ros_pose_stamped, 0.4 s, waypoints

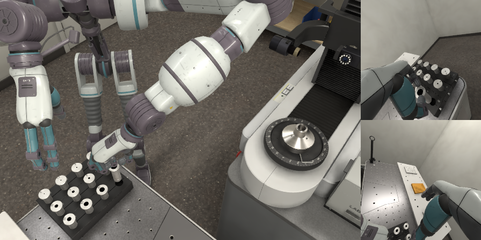R 657 26 387, 0 0 -100, 100 0 0, 119, tips 21 -14 152, 30 130 154, 6 130 155. L 575 107 117, 0 -1 -100, -31 95 -1, 16, tips 25 -32 134, 26 -81 136, 9 -55 80. Camera 1119 282 954, -65 4 -76, 8 100 -1
right_pose: {position: {x: 0.6569, y: 0.0265, z: 0.3867}, orientation: {x: -0.707, y: -0.707, z: 0.000, w: 0.000}}
right_gripper: {position: 0.1190}
right_thumb: {thumb_x: 0.0213, thumb_y: -0.0136, thumb_z: 0.1519}
right_index: {index_x: 0.0300, index_y: 0.1296, index_z: 0.1536}
right_middle: {middle_x: 0.0057, middle_y: 0.1303, middle_z: 0.1545}
left_pose: {position: {x: 0.5755, y: 0.1068, z: 0.1172}, orientation: {x: 0.157, y: -0.988, z: 0.007, w: 0.000}}
left_gripper: {position: 0.0157}
left_thumb: {thumb_x: 0.0245, thumb_y: -0.0321, thumb_z: 0.1342}
left_index: {index_x: 0.0257, index_y: -0.0811, index_z: 0.1358}
left_middle: {middle_x: 0.0086, middle_y: -0.0553, middle_z: 0.0797}

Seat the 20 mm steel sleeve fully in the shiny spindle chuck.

right_pose: {position: {x: 0.6567, y: 0.0265, z: 0.3867}, orientation: {x: -0.707, y: -0.707, z: 0.000, w: 0.000}}
left_pose: {position: {x: 0.5761, y: 0.1063, z: 0.1494}, orientation: {x: 0.157, y: -0.988, z: 0.007, w: 0.002}}
left_gripper: {position: 0.0009}
left_thumb: {thumb_x: 0.0248, thumb_y: -0.0470, thumb_z: 0.1272}
left_index: {index_x: 0.0283, index_y: -0.0651, index_z: 0.1278}
left_middle: {middle_x: 0.0085, middle_y: -0.0553, middle_z: 0.0799}
